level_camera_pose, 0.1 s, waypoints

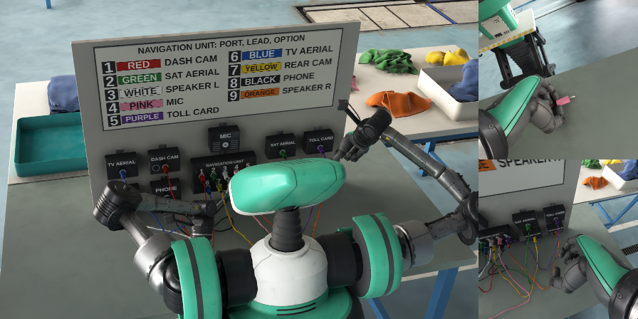R 296 978 1416, -55 84 -3, 34 25 91, 12, tips 17 28 106, 18 66 108, 6 43 75, -10 40 66, -21 39 59. L -104 1277 1205, -30 95 -12, -37 0 93, 4, tips 18 -33 106, 18 -59 107, 6 -43 74, -10 -40 66, -21 -39 59. Base. Camera 1272, 2 57 82, 100 -3 0
R574745604445584497534525591012t500500500i500500500m500500500r500500500l500500500 L474819551470595488463500593004t500500500i500500500m500500500r500500500l500500500 B500500500

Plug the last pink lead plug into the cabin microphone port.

R574744604445584497534526590012t500499500l500500499 L474820551470595488464500593000t501495497i501505497m501500499 B499500500
